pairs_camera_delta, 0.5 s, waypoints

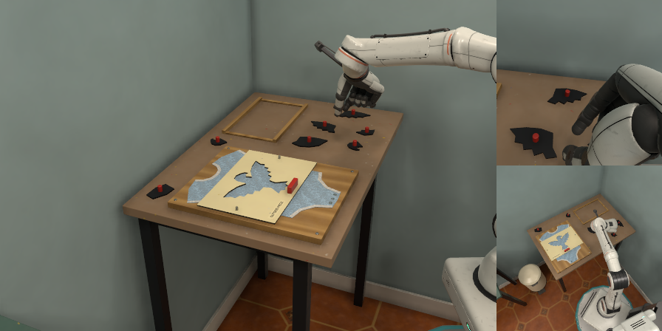R 288 -174 1633, -24 68 70, 70 -38 61, 7, tips 21 46 177, 22 86 178, 9 62 106, -14 57 94, -31 56 85. Base. Camera 745, -3 -87 -49

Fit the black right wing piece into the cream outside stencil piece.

position x=+59 y=-46 z=+107 rotation rx=+6.5 ry=+25.4 rz=+19.2 thumb thumb_x=+0 thumb_y=+0 thumb_z=+0 index index_x=-1 index_y=+1 index_z=+0 middle middle_x=+0 middle_y=+0 middle_z=+0 ring ring_x=+0 ring_y=+0 ring_z=+0 little little_x=+0 little_y=+0 little_z=+0 | base forward=+0 left=+0 turn_left=+0.0
